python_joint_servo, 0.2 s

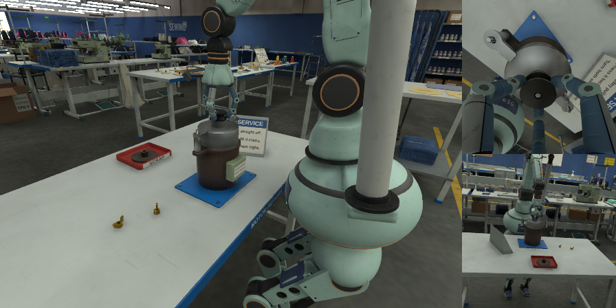R joints 5 -4 133 1 41 81, 301 -28 250, 1 0 -100, 5 -100 0, 46, tips 0 -31 145, 25 15 146, -29 16 146. Torso joints 241. Base. Camera 18 650 467, 29 -85 -44, -94 -34 3
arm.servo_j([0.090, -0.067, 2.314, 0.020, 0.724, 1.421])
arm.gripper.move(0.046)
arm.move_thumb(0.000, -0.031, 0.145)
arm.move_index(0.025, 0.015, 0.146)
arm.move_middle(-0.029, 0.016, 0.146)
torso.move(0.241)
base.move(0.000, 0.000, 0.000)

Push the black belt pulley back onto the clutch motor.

arm.servo_j([0.095, -0.048, 2.321, 0.023, 0.697, 1.413])
arm.gripper.move(0.031)
arm.move_thumb(0.000, 0.005, 0.127)
arm.move_index(-0.015, -0.009, 0.115)
arm.move_middle(0.014, -0.010, 0.115)
